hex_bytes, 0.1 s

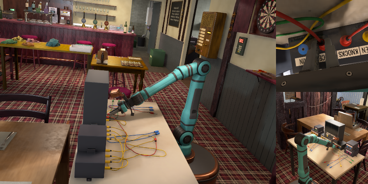R -112 725 1590, -81 58 -11, 13 0 -99, 12. Camera 767, 4 32 95, 99 -12 0

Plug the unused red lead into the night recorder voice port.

7E27FC81C8017F2808FF8
